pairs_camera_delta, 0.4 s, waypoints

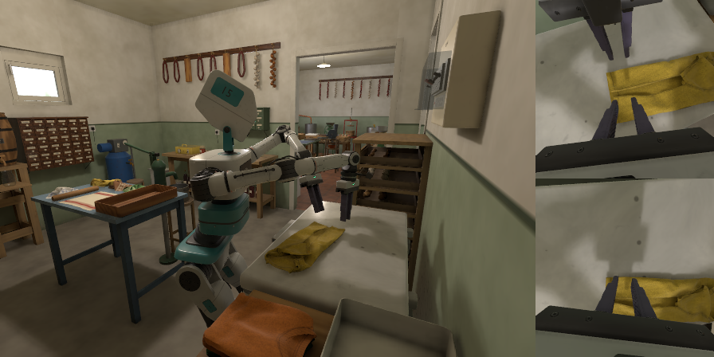R 339 170 1150, -3 99 15, -67 9 -74, 30. L 242 145 1236, 25 96 -10, -67 10 -74, 30. Base. Camera 1388, -1 -97 -24

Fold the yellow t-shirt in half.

R: position x=+0 y=+0 z=-1 rotation rx=+0.0 ry=+0.0 rz=-0.1 | L: position x=+0 y=+0 z=-1 rotation rx=+0.0 ry=+0.2 rz=+0.1 | base forward=+0 left=+0 turn_left=+5.2
